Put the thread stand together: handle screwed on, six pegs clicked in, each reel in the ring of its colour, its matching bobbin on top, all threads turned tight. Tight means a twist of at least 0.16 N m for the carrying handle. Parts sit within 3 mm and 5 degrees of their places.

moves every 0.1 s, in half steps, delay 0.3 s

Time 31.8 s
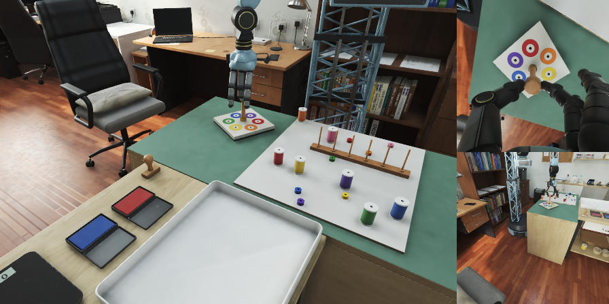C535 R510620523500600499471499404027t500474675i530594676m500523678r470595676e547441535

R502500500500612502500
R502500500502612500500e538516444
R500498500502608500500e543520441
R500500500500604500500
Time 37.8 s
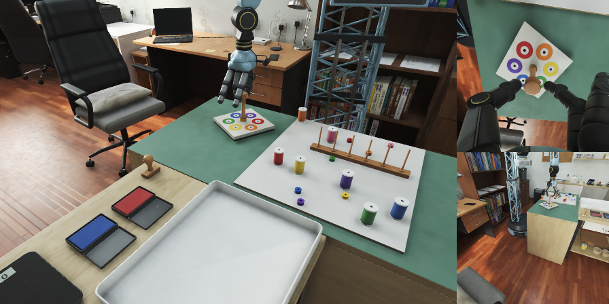C535 R511620523500600500471500404044t500465675i530620661m500533678r470624657e544441539

R502500502500390498500i500503497
R502500500500390498500i500503497
R500500500500390500500
R500500500498390500500e482504535
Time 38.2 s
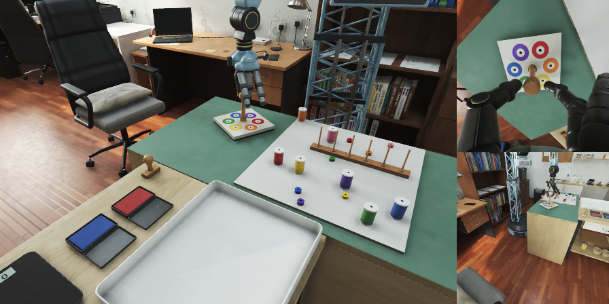C535 R511620523500600500542500409044t500465675i530622660m500533678r470624657e541441544

R502500500498390500500
R502500500500390500500i500503497
R500500502500388500500
R500500500500388500500
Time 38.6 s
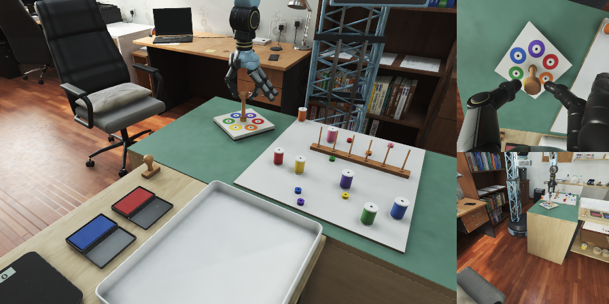C535 R511620523500600500598500480044t500465675i530621661m500533678r470624657e535442554

R498500500498396500500i500503497
R500500500500416500500
R500500500500440500500i500503497
R502500498500470500500i500503497
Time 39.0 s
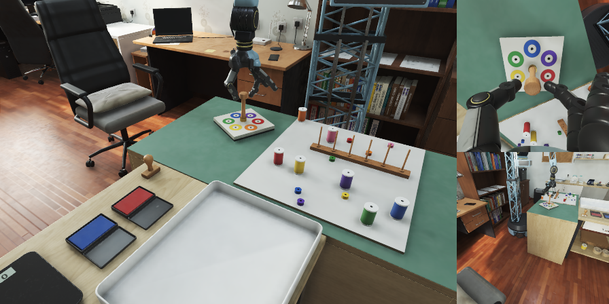C535 R511620523500600500581500559044t500465675i530620662m500533678r470624657e530444564

Ri500506494
R500498500500500500500
R500498500
hold
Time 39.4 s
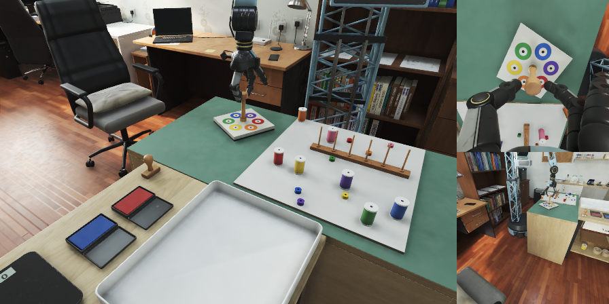C535 R511620523500600500554500584044t500465675i530618663m500533678r470624657e528445568

Rt500501500m500498500
Rt500505500m500495500
Rt500508500m500492500
Rt500504500m500498500
R500500500498506500500t500506499i500504496m500490498r500497502
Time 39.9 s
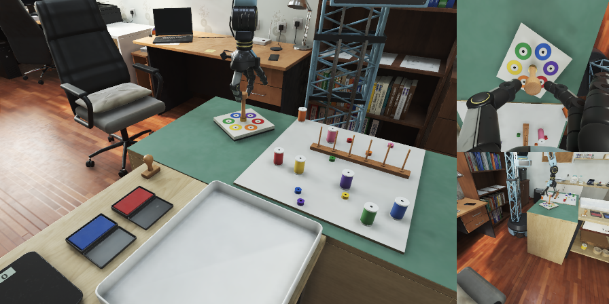C535 R511620523500600500554500584044t500465675i530619662m500532678r470624657e528445568

R500500500498526500500t500500501i500506495m500499500r500501500
R500500500500550498500t500504500
R502500498500580498500t500506499i500505496m500491498r500500501
R500500500500604500500t500515495i500498501m500477492r500494505
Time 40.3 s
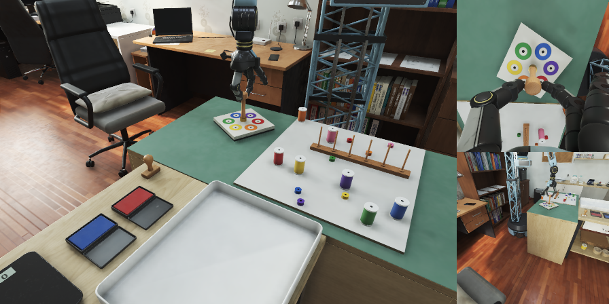C535 R511620523500600500557500582031t500472675i530618662m500526677r470623658e528445568

R502500502502612500500t500522491i500493506m500465484r500493506
R500500502502614500500t500522491i500492506r500492506
R500498502502614500500t500524490i500492506m500466484r500492506
R502498502502614500500t500523491i500492506r500492506
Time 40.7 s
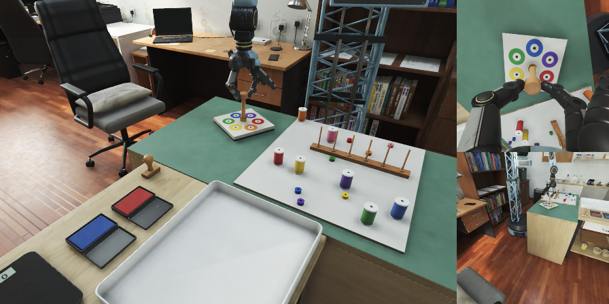C535 R511620523500600499591500542028t500473676i530623659m500524678r470623658e531443562

R502498500502612500500i500492505r500492505
R502498502500612500500i500492505r500492505
R502498502500612500500i500492505r500492505
R502498500502614500500i500492505r500492505e526498454
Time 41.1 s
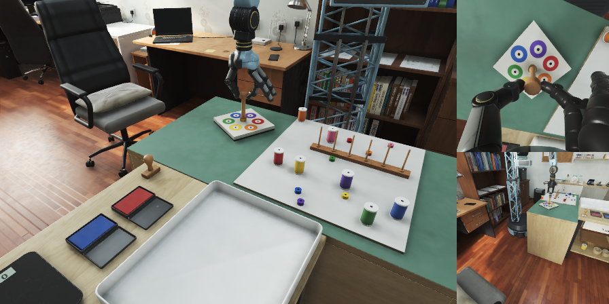C535 R511620523500600500587500450027t500474675i530612667m500523677r470612667e537441550

R502498500502614500500i500493504r500492505
R502498500502612500500i500496502r500493504
R502498500500612500500
R502498500500614500500i500498501
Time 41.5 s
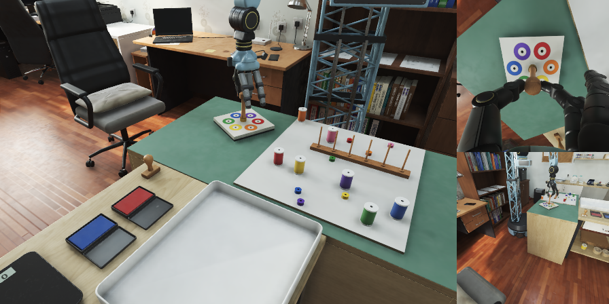C535 R511620523500600500521500402027t500474675i530602673m500523677r470603673e542441542

R502498500502614500500
R502498498502612500500e533506451
R502498498500612500500
R502498498500612500500
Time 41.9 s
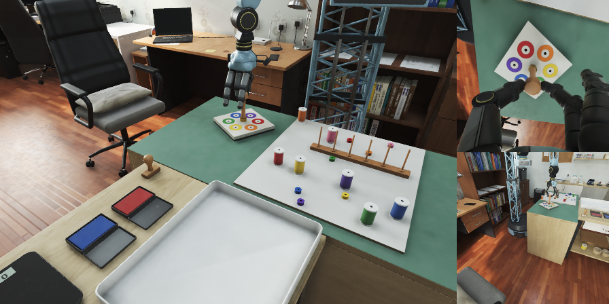C535 R511620523500600499449499414027t500474675i530599675m500524677r470598676e545441537

R500498498500612498500e538512446
R500498498500612500500
R500498498502608500500
R500498498500604500500
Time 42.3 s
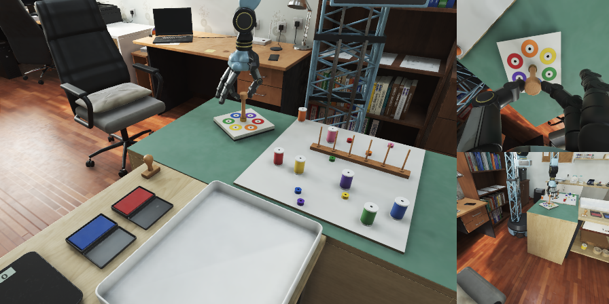C535 R511620523500600500402500480027t500474675i530598675m500523677r470597676e551443528

R500498498500602500500
R498498500500600500500
R498498498500596500500
R498498498500592500500
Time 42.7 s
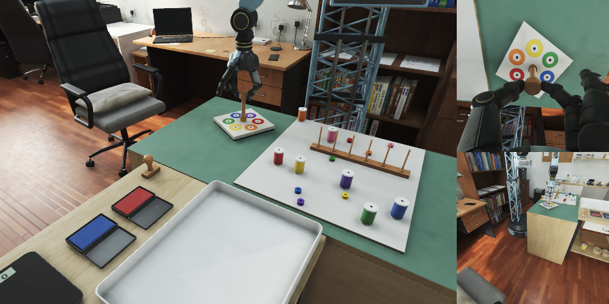C535 R511620523500600500418500557027t500474675i530598675m500523677r470597676e559446517

R498498500500590500500
R498498500500588500500e531522465
R498498500500586500500
R498498500500586500500
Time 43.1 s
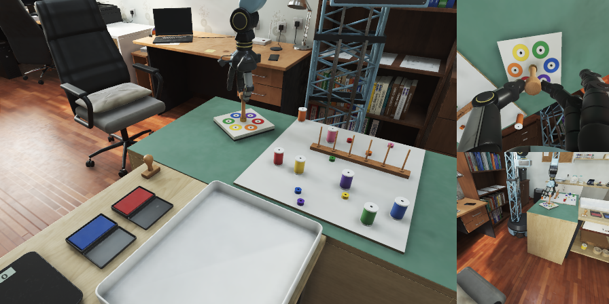C535 R511620523500600500477500597027t500474675i530598675m500524677r470597676e565450509

R498498500500586500500
R498498502502586500500
R498498502502576500500
R498498502500562500500e515514484
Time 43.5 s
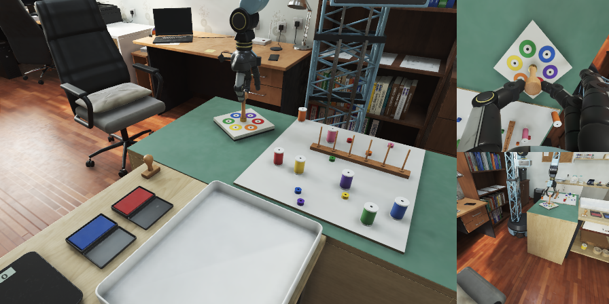C535 R511620523500600500541500591027t500474675i530598675m500524677r470597676e571455502

R498498502500536500500
hold
hold
hold
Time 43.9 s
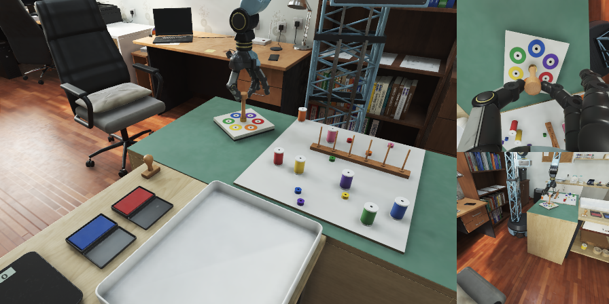C535 R511620523501600500583500555027t500474675i530598675m500524677r470597676e575459498

Rt500513496m500480493
R500498502500500502500t500501500m500498500
Rt500499500m500501500
R500498502500494500500
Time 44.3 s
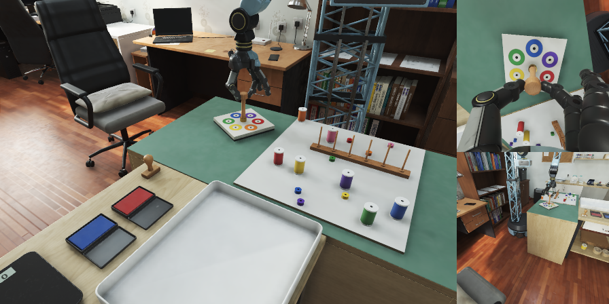C535 R511620523501600500586499550027t500474675i530598675m500524677r470597676e576459498

R500500502500474498500t500499499
R500500502500452500500m500500499
R500500502500432500500t500495500m500503500
R500498502500418500500t500492501i500513492m500506500r500513492e482482519
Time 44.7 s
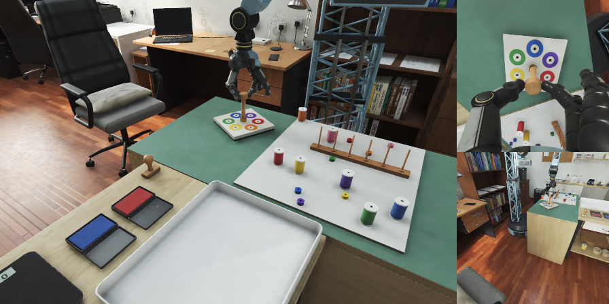C535 R511620523500600500583500556031t500472675i530598675m500527678r470597676e575458498

R500500500500412500500i500520488r500517490
R502500500500412500500t500496500i500520487r500516490
R502500500500412500500t500499500i500515489r500516489
R500498500500412500500i500509493r500512491e477482526
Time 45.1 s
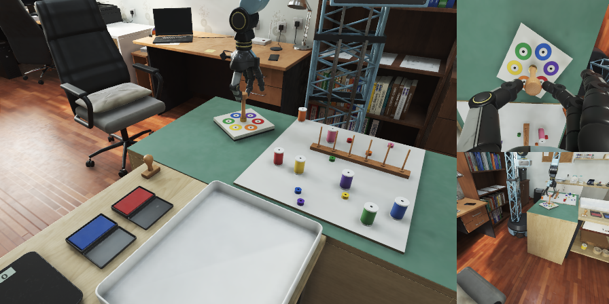C535 R511620523500600500547500588040t500467676i530603672m500530678r470603673e572456501

R500500500500412498500
R500500498500410498500i500503497r500504496
R500500500498408500500i500502498r500502498
R500498502498406500500i500503497r500503497
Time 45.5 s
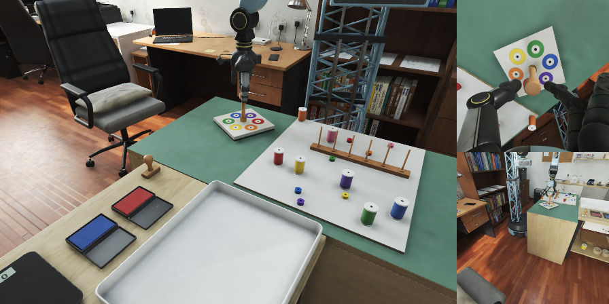C535 R511620523500600500475500597045t500465676i530623659m500533678r470623659e566451508

R500498502500402500500i500504496r500505496
R502500498500398500500e471484538
R502500498500394498500r500503497
R500500500500390498500i500504496
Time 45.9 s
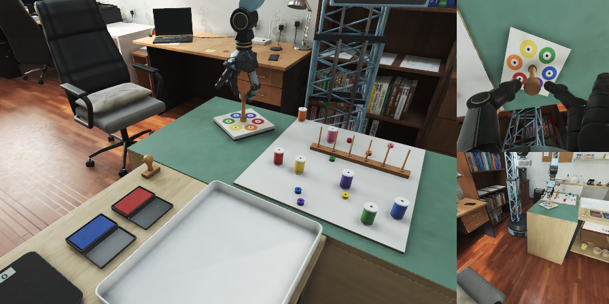C535 R511620523500600500424500565044t500465676i530622660m500533678r470622660e561447515

R500500500498388500500
R500500500498388500500
R500498502500388500500
R502500500500388498500
